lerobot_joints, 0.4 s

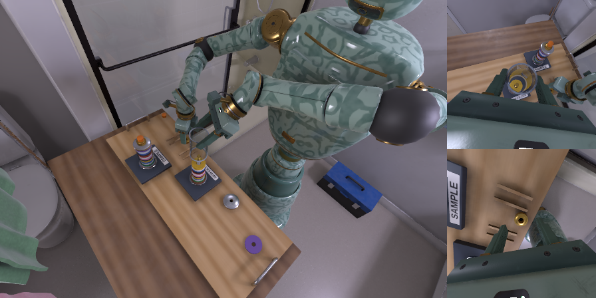R joints 39 55 -50 108 95 -109 -47, 405 -309 892, 0 0 -100, -83 -56 0, 60. L joints 118 -3 -113 99 81 -64 -75, 483 -130 1116, 60 -31 -74, -48 -87 -2, 57. Torso joints 390. Base. Camera 734 177 1597, -46 -38 -80, -74 67 11
{"right_j1.pos": 38.8, "right_j2.pos": 55.2, "right_j3.pos": -50.4, "right_j4.pos": 108.5, "right_j5.pos": 94.7, "right_j6.pos": -108.9, "right_j7.pos": -46.7, "right_grip.pos": 55, "left_j1.pos": 118.4, "left_j2.pos": -2.6, "left_j3.pos": -112.7, "left_j4.pos": 98.8, "left_j5.pos": 81.3, "left_j6.pos": -63.7, "left_j7.pos": -75.2, "left_grip.pos": 52, "t1.pos": 389.5, "forward.pos": 0.0, "left.pos": 0.0, "turn_left.pos": 0.0}

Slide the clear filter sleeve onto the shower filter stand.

{"right_j1.pos": 38.8, "right_j2.pos": 55.2, "right_j3.pos": -50.4, "right_j4.pos": 108.6, "right_j5.pos": 94.7, "right_j6.pos": -108.9, "right_j7.pos": -46.7, "right_grip.pos": 55, "left_j1.pos": 113.5, "left_j2.pos": -3.9, "left_j3.pos": -115.7, "left_j4.pos": 98.5, "left_j5.pos": 74.4, "left_j6.pos": -63.2, "left_j7.pos": -71.0, "left_grip.pos": 49, "t1.pos": 389.5, "forward.pos": 0.1, "left.pos": -0.1, "turn_left.pos": 0.0}
